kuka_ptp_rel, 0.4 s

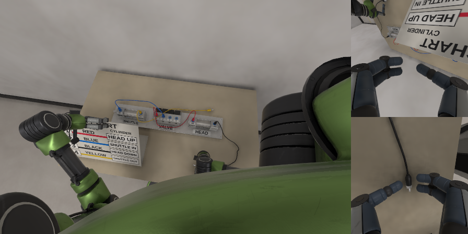R joints -56 -42 107 147 69 104, 148 -180 867, -14 9 -99, -82 55 17, 25, tips 0 -21 129, 12 21 131, -12 20 131. L joints 15 -6 131 18 -101 -124, 429 178 1180, 7 -72 -69, 62 57 -53, 25, tips 0 22 130, 12 -21 130, -12 -21 130. Torso joints 841. Base. Head -19 67. Camera 87 -19 1822, 38 -13 -92, -32 -95 0

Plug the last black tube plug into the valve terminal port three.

R: PTP_REL {A1 -0.08, A2 0.73, A3 -2.00, A4 -0.27, A5 -1.02, A6 0.82}
R: GRIP(19.8)
R: SET_thumb({thumb_x 0.0, thumb_y 3.6, thumb_z -0.9})
R: SET_index({index_x 0.0, index_y -2.5, index_z -0.7})
R: SET_middle({middle_x 0.0, middle_y -3.3, middle_z -0.7})
